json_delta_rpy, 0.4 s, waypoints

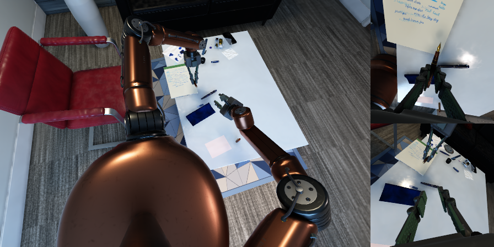R 476 448 668, 1 74 -67, 66 50 56, 34. L 396 679 564, 5 -35 -94, 100 4 4, 13. Camera 167 55 1449, 10 35 -93, 97 -24 1

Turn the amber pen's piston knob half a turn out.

{"right": {"position": {"x": 0.0, "y": 0.2, "z": -0.5}, "rotation": {"roll": -0.1, "pitch": 0.0, "yaw": 0.0}}, "left": {"position": {"x": -56.2, "y": 85.8, "z": -38.1}, "rotation": {"roll": 16.5, "pitch": 2.2, "yaw": 0.2}, "grip": 0.00}}
